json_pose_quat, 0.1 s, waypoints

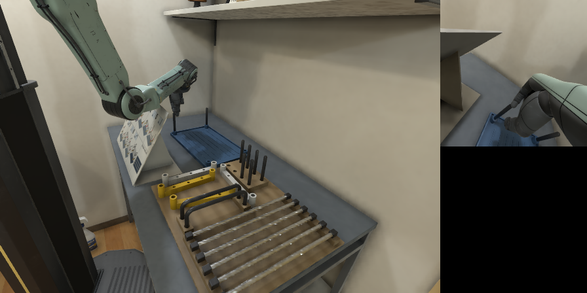R 289 529 151, -2 7 -100, -34 94 8, 14, tips 19 33 148, 20 79 150, 8 53 89, -14 48 79. Base. Camera 365 -568 524, 13 88 -46, 99 -12 5
{"arm": {"position": [0.289, 0.529, 0.151], "rotation": [0.004, 0.174, -0.984, -0.038], "gripper": 0.014, "thumb": [0.019, 0.033, 0.148], "index": [0.020, 0.079, 0.150], "middle": [0.008, 0.053, 0.089], "ring": [-0.014, 0.048, 0.079]}, "base": [0.000, 0.000, 0.000]}

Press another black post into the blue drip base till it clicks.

{"arm": {"position": [0.290, 0.529, 0.163], "rotation": [0.002, 0.173, -0.984, -0.033], "gripper": 0.013, "thumb": [0.020, 0.033, 0.148], "index": [0.019, 0.079, 0.150], "middle": [0.008, 0.052, 0.089]}}
